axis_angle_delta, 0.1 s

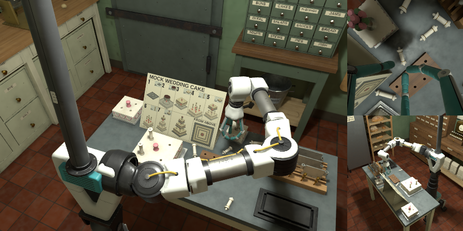R 543 -368 124, -3 -1 -100, -98 -20 3, 20, tips 0 -31 199, 8 4 199, -7 4 200. Base. Camera -327 -438 1098, 66 27 -70, 35 -94 -3

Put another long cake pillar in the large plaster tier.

position: 4.5 -6.1 -2.0; rotation: -0.96 -0.28 -0.02 12.5; gripper: 2.0; thumb: 0.0 -0.1 0.0; index: 0.0 0.0 0.0; middle: 0.0 0.0 0.0
